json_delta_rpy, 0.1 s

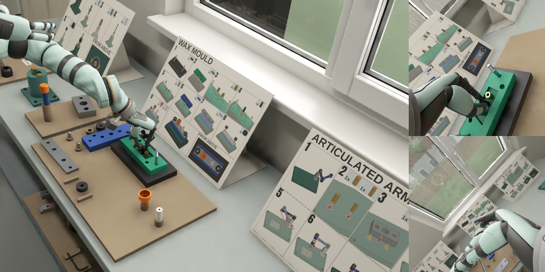R 352 100 501, 20 96 -17, 88 -26 -40, 81, tips 13 -10 103, 18 89 104, 3 90 105. L 602 224 70, -1 -1 -100, -100 0 1, 4, tips 14 -25 105, 14 -44 106, 5 -37 56. Camera 419 -736 827, 28 76 -59, 95 -29 9

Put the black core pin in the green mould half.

{"left": {"position": {"x": -0.1, "y": -0.1, "z": 0.5}, "grip": 0.03, "thumb": {"thumb_x": 0.0, "thumb_y": 3.1, "thumb_z": 0.0}, "index": {"index_x": 0.0, "index_y": -2.0, "index_z": 0.0}}}
